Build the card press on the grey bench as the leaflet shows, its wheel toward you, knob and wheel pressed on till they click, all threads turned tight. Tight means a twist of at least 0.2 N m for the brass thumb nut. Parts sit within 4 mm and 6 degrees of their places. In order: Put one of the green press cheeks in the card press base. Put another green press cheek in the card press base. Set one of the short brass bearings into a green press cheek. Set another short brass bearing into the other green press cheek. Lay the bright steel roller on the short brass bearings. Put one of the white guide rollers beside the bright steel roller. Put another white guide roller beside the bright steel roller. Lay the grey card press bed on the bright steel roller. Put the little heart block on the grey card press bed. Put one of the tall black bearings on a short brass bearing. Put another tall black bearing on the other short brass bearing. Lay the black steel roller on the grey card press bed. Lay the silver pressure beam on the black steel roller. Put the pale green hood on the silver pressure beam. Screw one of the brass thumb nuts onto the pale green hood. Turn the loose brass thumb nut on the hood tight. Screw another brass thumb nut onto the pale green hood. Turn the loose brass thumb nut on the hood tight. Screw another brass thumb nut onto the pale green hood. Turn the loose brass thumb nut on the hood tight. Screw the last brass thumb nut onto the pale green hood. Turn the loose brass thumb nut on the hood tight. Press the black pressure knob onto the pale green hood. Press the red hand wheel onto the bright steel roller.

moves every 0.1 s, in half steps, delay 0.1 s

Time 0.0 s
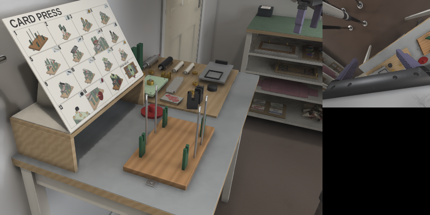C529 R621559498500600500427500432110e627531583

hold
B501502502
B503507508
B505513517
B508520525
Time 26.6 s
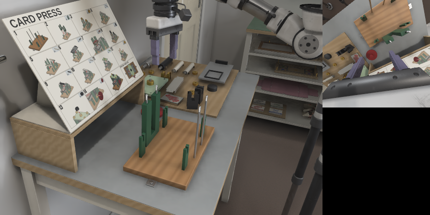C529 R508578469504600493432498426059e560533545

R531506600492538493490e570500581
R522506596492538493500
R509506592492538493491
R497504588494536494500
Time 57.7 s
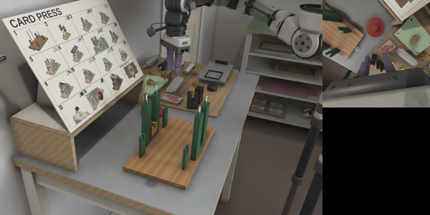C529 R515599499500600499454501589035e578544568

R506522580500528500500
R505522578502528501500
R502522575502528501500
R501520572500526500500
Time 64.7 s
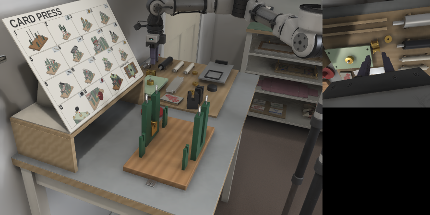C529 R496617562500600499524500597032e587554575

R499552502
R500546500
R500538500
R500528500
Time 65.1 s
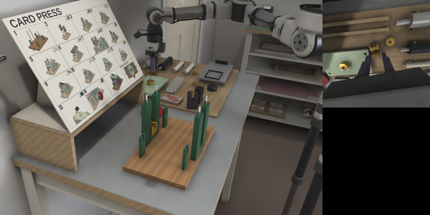C529 R496627562500600499524501597032e586559575

R500516500
hold
R500500500
R500500500502500501479
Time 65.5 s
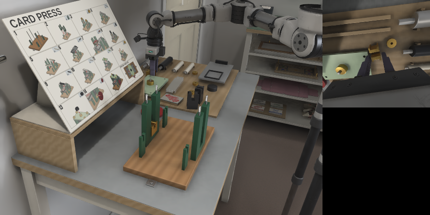C529 R496629562500600499524501597032e586560575

hold
R500500500500500500500
hold
hold
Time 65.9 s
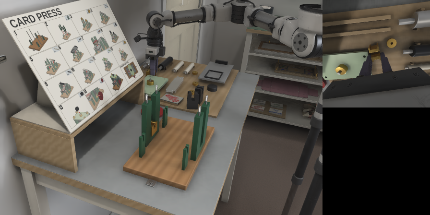C529 R496629562500600500524500597025e586560575

hold
R500478500
R501454496
R507430475500492500500
R513424450500484500500
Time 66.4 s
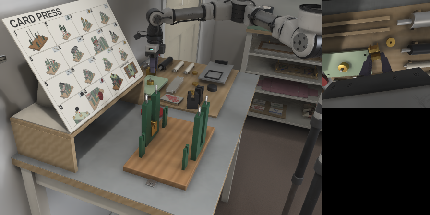C529 R497623561500600500524500597025e587556575

R521436420500476500500
R527454403500470500500
R529466396500468500500e494484494
R527468395500468500500e490488492
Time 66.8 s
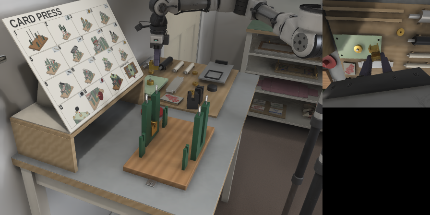C529 R501611545500600500505500600025e588550575

R528468393498468499500
R528466393498466499500
R530468394501466498500
R528468393500468500500
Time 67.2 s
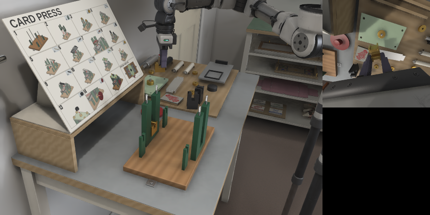C529 R507604523500600500482500598025e583546572

R530468394498468499500
R530466394498468499500
R528466393500468500500
R527468395500468500500
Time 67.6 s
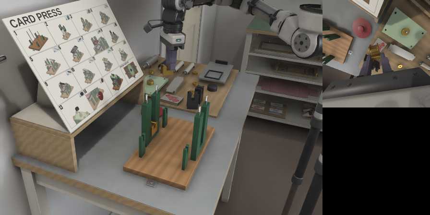C529 R514597500500600500459500591025e576542565

R529468396500466500500
R529466396498468499500
R530468394498468499500
R528468393500468500500
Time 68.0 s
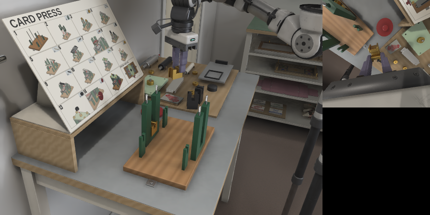C529 R520590478500600500439500579025e566538555

R528466393500468500500
R527466395498468499500
R529466396498468499500
R529468396500468500500
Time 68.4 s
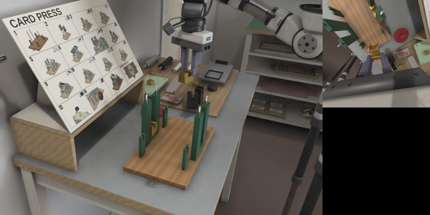C529 R526584456501600500422501563025e556534540

R530470394500468500500
R528476400498468499500
R522502423498476499500e471510437
R515532450500484500500
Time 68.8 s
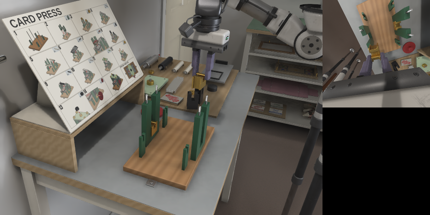C529 R532578435501600500410501543025e549532523

R506550477
R503548492
R500530500497500501500
hold
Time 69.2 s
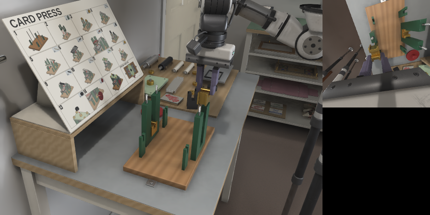C529 R534588430501600500408501539025e546536521

hold
hold
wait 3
R501504498
R501508498
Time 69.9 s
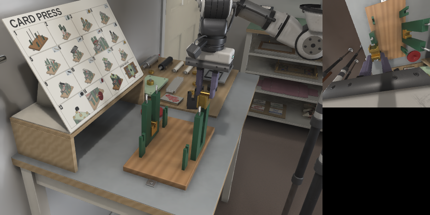C529 R534588430501600499408501539025e546536521

R501512498
R500512500
R500512500
R500510500
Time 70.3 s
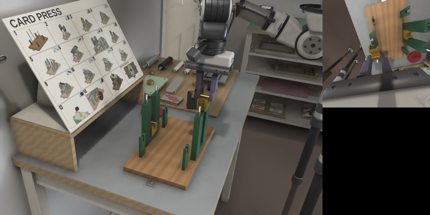C529 R534591430501600499408501539025e546538521

R500506500
hold
hold
R500518500500500500505
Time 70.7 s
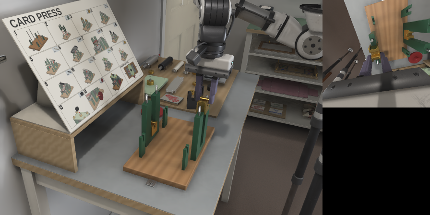C529 R534592430501600500408501539025e546538521

R500536500497500501500
R500544500490500505500
R500536500480500508500
R500526500473500512500
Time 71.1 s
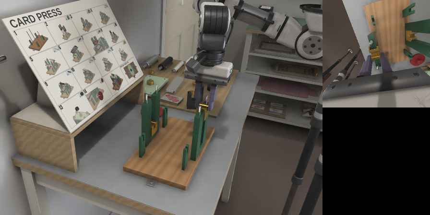C529 R534599430498600495408500539025e546543525

R498520499468500512500
R498518499466500514500
R500518500466500514500
R500518500466500514500
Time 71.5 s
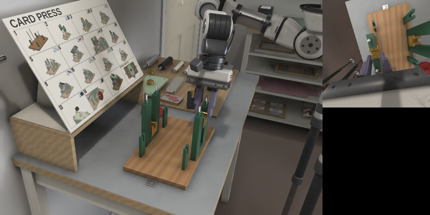C529 R534604430489596473408501538025e550551538

R500518500468500514500
R500518500468500514500
R500518500466500514500
R500518500466500514500
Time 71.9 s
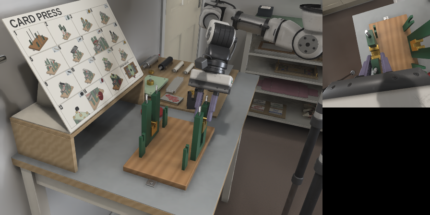C529 R534607430480585451408501538025e556563551

R500518500468500514500
R500524500470500513500
R500530500475500511500
R500534500485500506500
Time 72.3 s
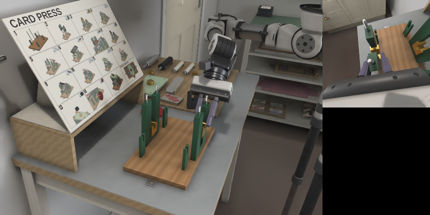C529 R534612429473570434408501538025e565578559

R500536500
R500534500
R502528501
R500516500
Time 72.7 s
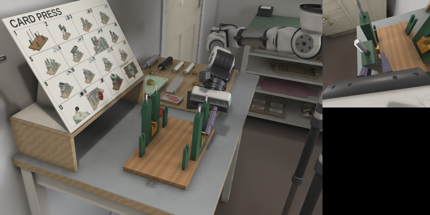C529 R534619429472567431408501538025e567584560

hold
hold
R500508500501500498510
R500508500503500499507
hold
